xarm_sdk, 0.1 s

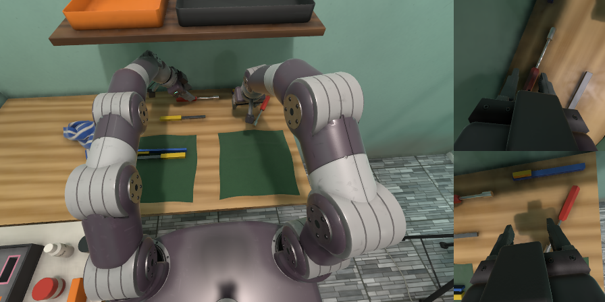R 572 -130 820, 50 2 -86, 4 -100 0, 70. L 679 83 803, 37 -42 -83, -93 -22 -30, 43. Base. Head -6 56. Camera 14 -7 1349, 55 -6 -83, -10 -100 0
right.set_servo_cartesian([571.9, -130.3, 820.1, -179.9, -30.2, 2.1])
right.set_gripper_position(633)
left.set_servo_cartesian([679.2, 82.7, 803.4, -159.9, -28.2, -86.7])
left.set_gripper_position(391)
base.move(0.0, 0.0, 0.0)
head.move(-5.7, 56.1)

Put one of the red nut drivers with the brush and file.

left.set_servo_cartesian([679.9, 81.4, 794.4, -159.9, -28.2, -86.7])
head.move(-5.6, 56.1)
